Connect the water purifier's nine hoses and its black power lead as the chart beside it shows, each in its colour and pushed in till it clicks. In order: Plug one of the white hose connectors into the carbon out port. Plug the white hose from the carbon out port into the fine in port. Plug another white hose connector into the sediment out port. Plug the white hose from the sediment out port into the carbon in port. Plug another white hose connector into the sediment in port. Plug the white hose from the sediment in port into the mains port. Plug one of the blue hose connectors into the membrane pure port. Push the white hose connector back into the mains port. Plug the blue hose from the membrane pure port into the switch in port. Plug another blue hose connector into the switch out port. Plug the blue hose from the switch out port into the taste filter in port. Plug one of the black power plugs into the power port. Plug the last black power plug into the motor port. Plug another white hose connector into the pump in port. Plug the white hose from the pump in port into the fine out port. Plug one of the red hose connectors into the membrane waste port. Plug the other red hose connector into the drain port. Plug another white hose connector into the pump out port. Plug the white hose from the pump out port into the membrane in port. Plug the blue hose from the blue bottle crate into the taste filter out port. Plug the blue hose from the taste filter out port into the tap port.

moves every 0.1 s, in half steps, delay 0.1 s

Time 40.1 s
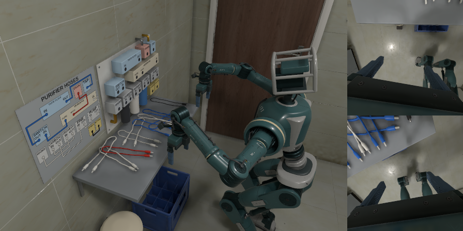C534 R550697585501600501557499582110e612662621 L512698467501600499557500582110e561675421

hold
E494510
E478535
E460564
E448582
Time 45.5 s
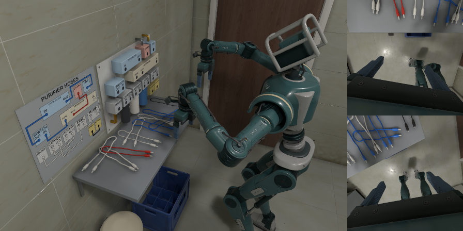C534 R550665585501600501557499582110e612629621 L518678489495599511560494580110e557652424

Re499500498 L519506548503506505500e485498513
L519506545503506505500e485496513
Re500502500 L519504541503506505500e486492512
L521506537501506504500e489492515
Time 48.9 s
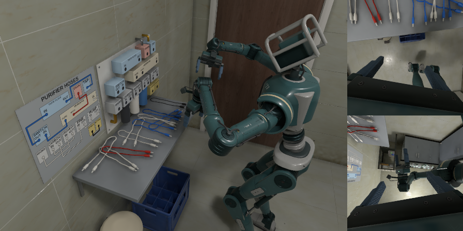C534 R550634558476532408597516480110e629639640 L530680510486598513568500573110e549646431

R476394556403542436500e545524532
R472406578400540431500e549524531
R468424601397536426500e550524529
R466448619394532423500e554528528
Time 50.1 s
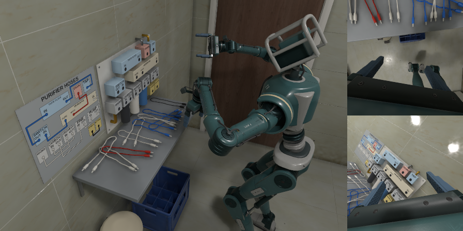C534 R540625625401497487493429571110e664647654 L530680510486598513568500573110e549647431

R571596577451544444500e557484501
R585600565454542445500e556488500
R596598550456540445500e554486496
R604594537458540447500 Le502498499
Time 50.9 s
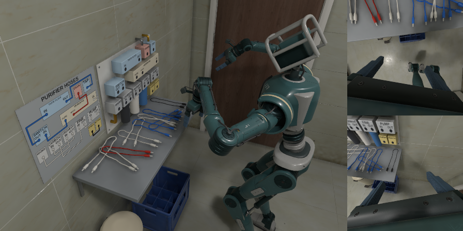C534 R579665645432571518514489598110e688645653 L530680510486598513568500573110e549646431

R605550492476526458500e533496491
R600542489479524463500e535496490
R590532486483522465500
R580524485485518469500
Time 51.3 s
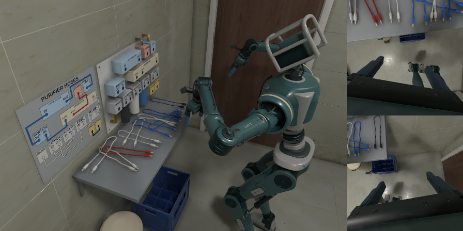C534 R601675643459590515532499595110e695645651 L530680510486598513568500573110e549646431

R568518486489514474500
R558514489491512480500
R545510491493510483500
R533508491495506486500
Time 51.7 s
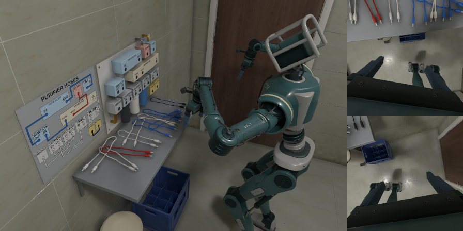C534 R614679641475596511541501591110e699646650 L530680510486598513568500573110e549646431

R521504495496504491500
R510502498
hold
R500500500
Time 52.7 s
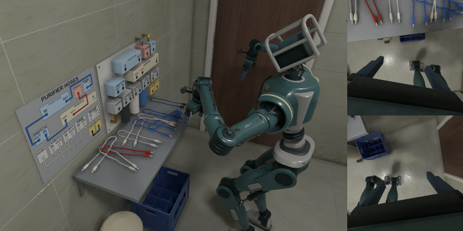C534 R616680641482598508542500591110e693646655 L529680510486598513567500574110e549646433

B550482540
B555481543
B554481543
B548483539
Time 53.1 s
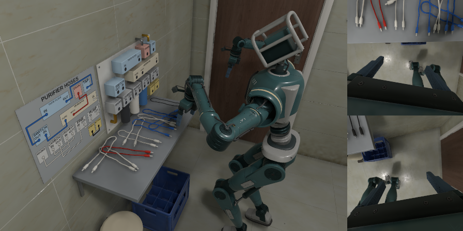C534 R588680655481598506531500595110e662646679 L517680515484598511558500582110e547646440

B538486531
B525491521
hold
hold
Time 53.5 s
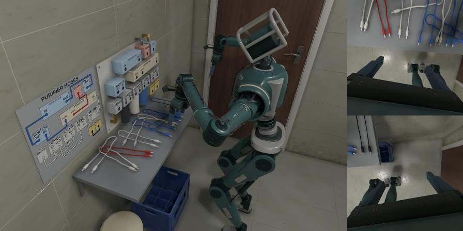C534 R568681662481598504523500597110e645646689 L509680517484598510551500586110e545646443

hold
hold
hold
hold
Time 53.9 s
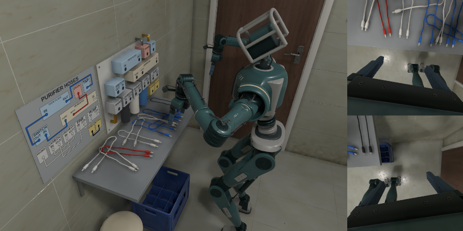C534 R569680661481598504523500597110e645646689 L509680516484598510551500586110e546646443

hold
hold
hold
L500502504501506502460
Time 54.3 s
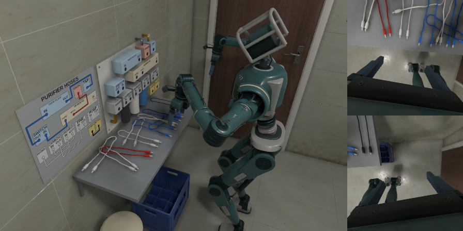C534 R568680662481598504523500597110e645646689 L509680516483598510551500586110e545646443

L498504512501514502460
L497508519501522502460
L497510523503528503460
L497510525504534505460
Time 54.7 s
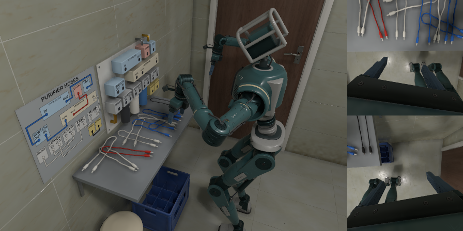C534 R568680662481598504523500597110e645646689 L509682519484598512561500579087e545646444

L496510528504538505460
L498512531504538505460
L498512531504538505464
L498510531506538504500
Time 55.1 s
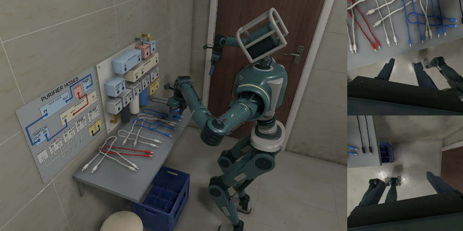C534 R568680662481598504523500597110e645646689 L508684526485597521582500557046e542647445

L497510529505538502500
L497512529505538502500
L498512531505538502500
L497512529505538502500
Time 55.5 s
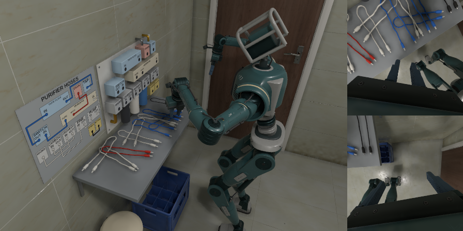C534 R568680662481598504523500597110e645646689 L508686532490596528594500534028e540647447

L499512529505538502500
L499512529507538501500e486496514
L499512529506536500500
L500510530507538501500
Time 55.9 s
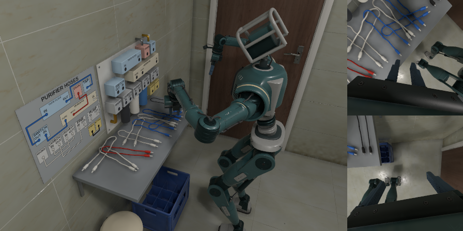C534 R568680661481598504523500597110e645646689 L507689538498594534600500506028e537647450

L500512530504538500500
L499510529504538500500
L501512528506538500500
L501512528506538500500
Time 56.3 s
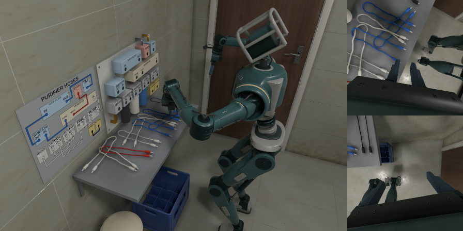C534 R568680662481598504523500597110e645646689 L507691544508593537598500478028e533648455

L501512528506538498500
L501512528506538498500
L500512526506538498500
L500510526506538498500
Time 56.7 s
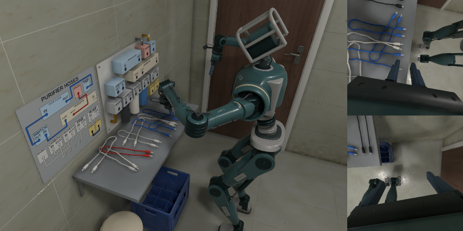C534 R568680662481598504523500597110e645646689 L507694550520591537587500451028e528650461

L500512526505536496500e476502540
L500512526503536497500
L500512526503538497500
L500512526505538496500
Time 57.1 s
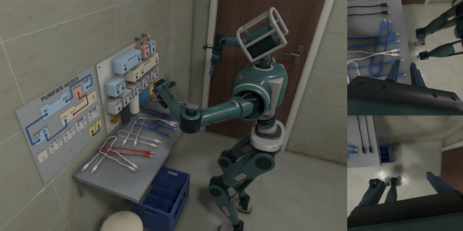C534 R568680662481598504523500597110e645646689 L507697556534589531568499426028e521651472

L500512526505538496500
L501512523503538497500
L501512523502538495500
L499510524502538495500
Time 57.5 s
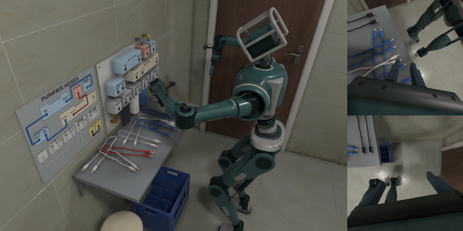C534 R568680662481598504523500597110e645646689 L507699562545586522544500410028e517654483

L499510524502538495500e485504558
L499512524502538495500e488500559
L498512522500536496500
L498510522500538496500
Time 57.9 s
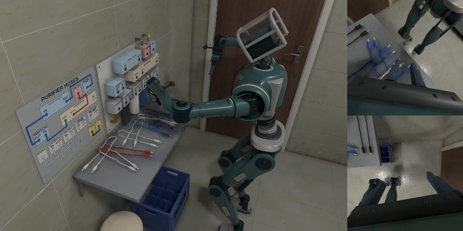C534 R568680662481598504523500597110e645646689 L507701567554584509517500401028e514655496

L498512522500538496500
L498512522500538496500
L498514522500538494500
L498516520498534494500
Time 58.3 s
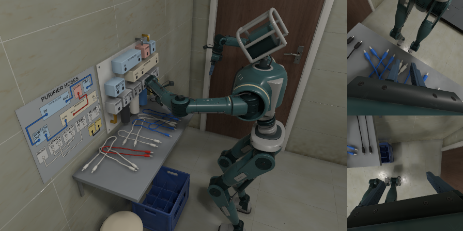C534 R568680662481598504523500597110e645646689 L507703571557582495492500400028e513656507

L498518516498530496500e507498558
L498526510499522498500e506492541
L498532505500514500500e504500526
L498528501500506500500e502508510
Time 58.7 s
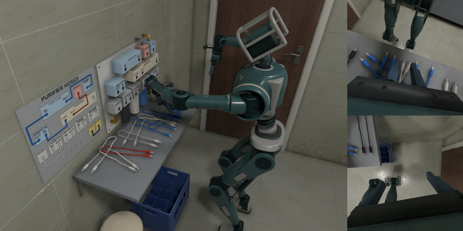C534 R569680662481598504523500597110e645646689 L506709574557580483471500404028e514657520

L500516500500504500500
hold
L500500500500500500500
hold
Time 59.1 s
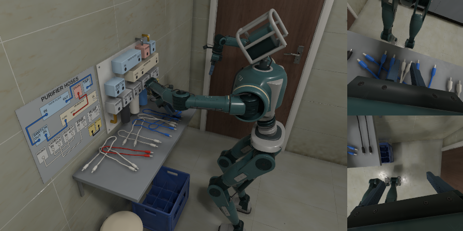C534 R568680662481598504523500597110e644647689 L506711574557580482470500405028e514658521

hold
hold
L502514499502500504500
L501530497503498507500
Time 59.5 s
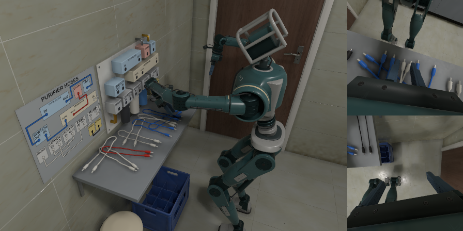C534 R568680662481598504523500597110e644647689 L506712574557581482470500405028e514658520

L500542496504498509500
L500544496502498510500
L502538499
L500530500502500504500
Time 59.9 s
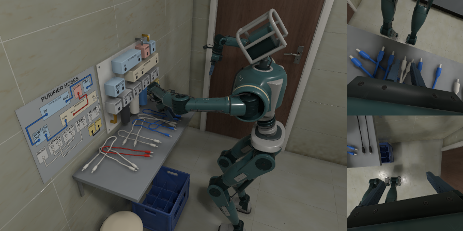C534 R568680661481598504523500597110e644647689 L506721573552584484471500404028e514661517

L498518501
L497510499
hold
hold
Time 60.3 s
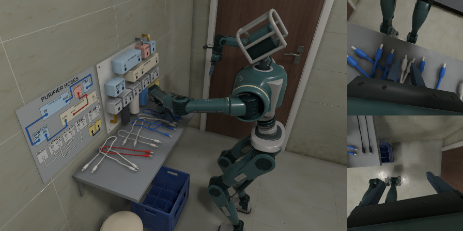C534 R568680662481598504523500597110e644647689 L506724573551585485471500404028e514663517

hold
L500500500500500500493
hold
hold
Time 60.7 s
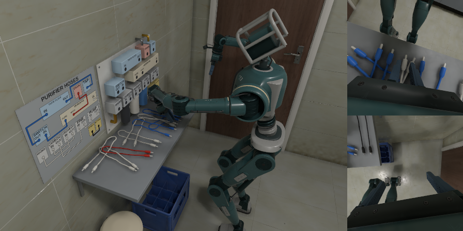C534 R568680662481598504523500597110e644647689 L506724573551585485471500404021e514663517

hold
L508500499
L518502497499500498500
L526504494498500496500
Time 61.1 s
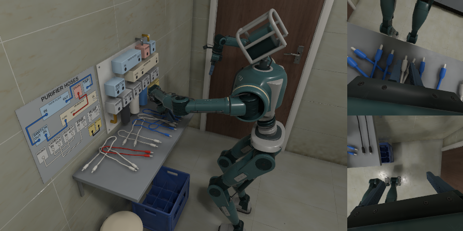C534 R568680662481598504523500597110e644647689 L508724573552584484471500404021e514663516

L532504493498502494500e500500489
L530508494498502494500e501500491
L522514495
L511520495498500496500
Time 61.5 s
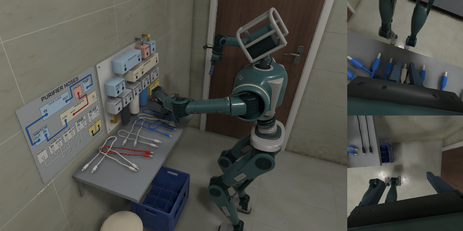C534 R568680661481598504523500597110e645646689 L513725572554582483470500405021e514663514

L504518498
L500514500
hold
hold
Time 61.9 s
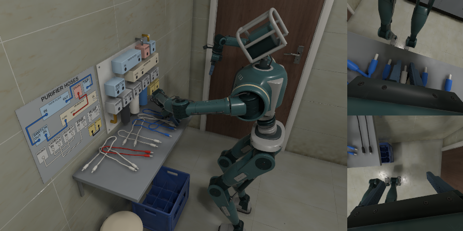C534 R568680662481598504523500597110e645646689 L514729571555582482470500405021e515666515

L500500500501500502479
hold
hold
hold
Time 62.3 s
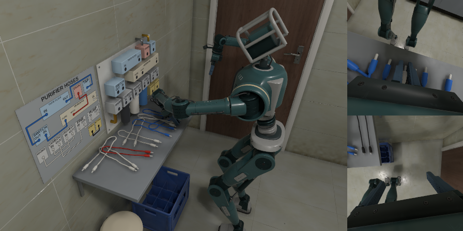C534 R568680662481598504523500597110e645646689 L514729571554582483470500405006e514665514

hold
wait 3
L502500499
L511500500
L522498502
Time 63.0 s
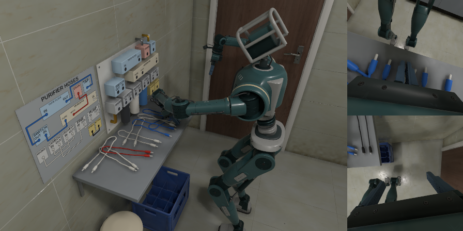C534 R568680662481598504523500597110e645646689 L515729571554582483470500405005e514665514

L529498501
L530500500
L530500500
L526498500499500498515
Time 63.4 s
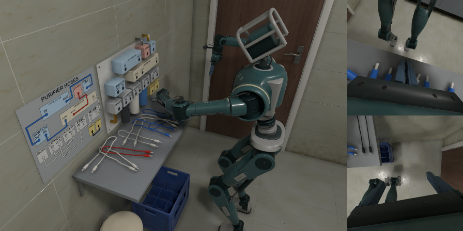C534 R568680662481598504523500597110e645646689 L521729571554582483470500405005e514666512

L515498500
L507500501
hold
hold
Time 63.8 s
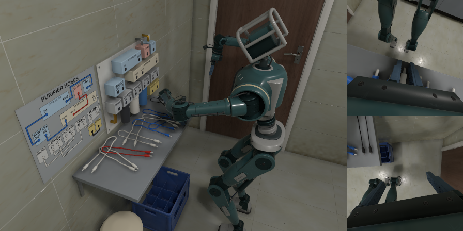C534 R568680662481598504523500597110e645646689 L524728571555582482470500405020e514666511

hold
L498498501
L496488500
L490480502500500500508
L480482504e499484507
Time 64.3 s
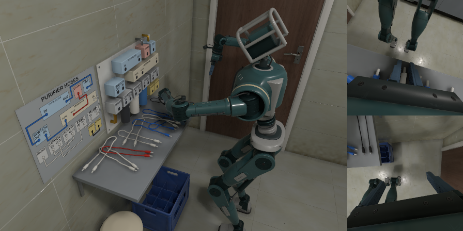C534 R568680662481598504523500597110e645646689 L523726572555582482470500405024e514665511

L471488508
L469492509
L474496504
L484498502
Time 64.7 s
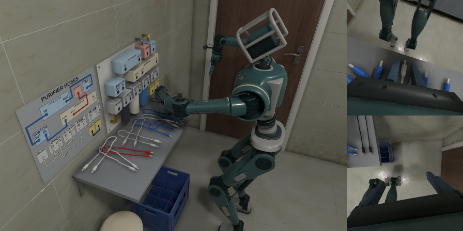C534 R568680662481598504523500597110e645646689 L517724573555582482470500405028e514664515

L490500502
hold
hold
hold
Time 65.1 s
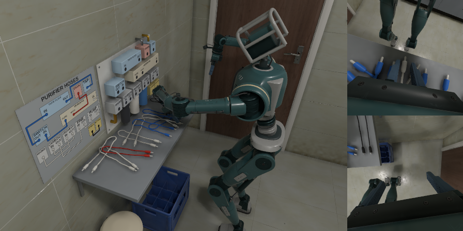C534 R568680662481598504523500597110e645646689 L515724573555582482470500405028e514664515

hold
L500500500500500500496
hold
hold
L496504500503498501500
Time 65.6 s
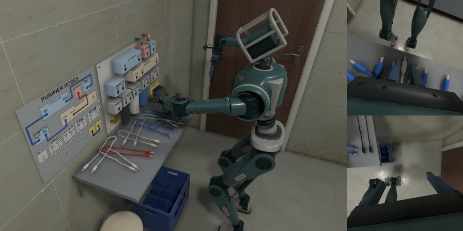C534 R568680662481598504523500597110e645646689 L515724573555582482470500405024e514664515

L492508501503494501500
L494512500501494502500
L497516499
L499516498
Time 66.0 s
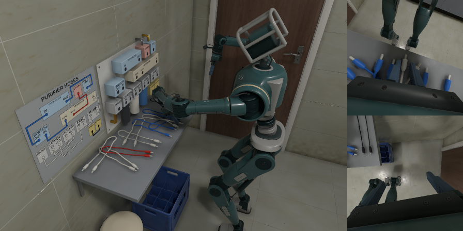C534 R568680661481598504523500597110e645646689 L514726573554582485473500404024e514664515

L498514501
hold
L500502500500500500476
L501500502
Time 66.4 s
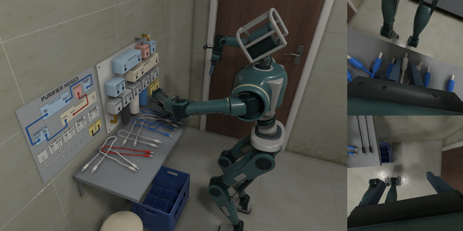C534 R568680662481598504523500597110e645646689 L514728573555582485473500404024e515666515

hold
L501500502
L501498502
L501488502
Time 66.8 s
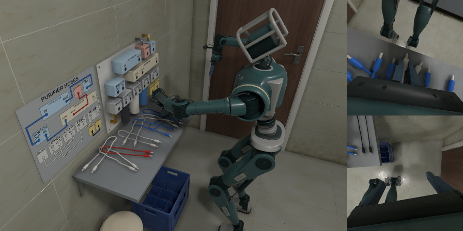C534 R568680662481598504523500597110e645646689 L514728574555582485473500404013e515666516

L500476500
L500466500
L500464500e497476493
L500476500
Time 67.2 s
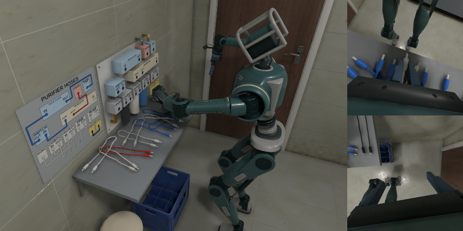C534 R568680661481598504523500597110e645646689 L514723574554583485473500404013e514664515

hold
hold
hold
R500500500500500500460 L500488506499494498500
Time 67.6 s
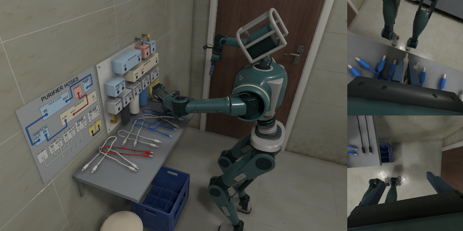C534 R568680662481598504523500597110e645647689 L514721574555582485473500404013e514662515

R500500500500500500460 L501474513499488498500
R500500500500500500460 L501460519501482497500
R500500500500500500460 L500452522500476496500
R496502495498506496460 L499444529500472496500
